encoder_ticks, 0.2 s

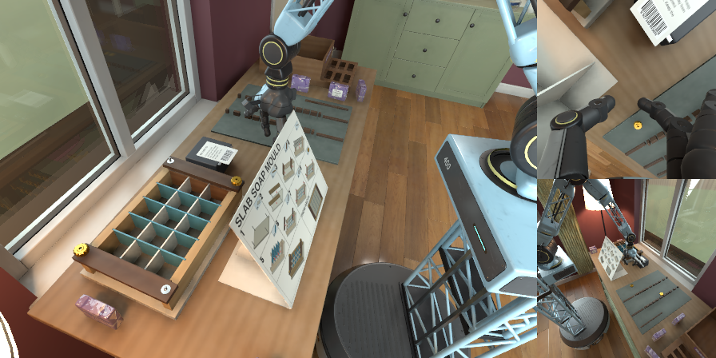R joints 28 36 4 115 -4 28 35, 596 -254 142, 1 -1 -100, 55 -83 1, 37, tips 0 -31 176, 30 125 157, 0 29 178, -30 124 157. Torso joints 604. Base. Camera 549 500 726, 4 -70 -72, -99 -12 6
2369,2459,2088,3355,1997,2372,2445,37,0,-31,176,30,125,157,0,29,178,-30,124,157,604,0,0,2048

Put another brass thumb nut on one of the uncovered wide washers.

2454,2457,2115,3376,1965,2356,2317,37,0,-31,175,30,125,157,0,29,178,-30,124,157,603,0,0,2048
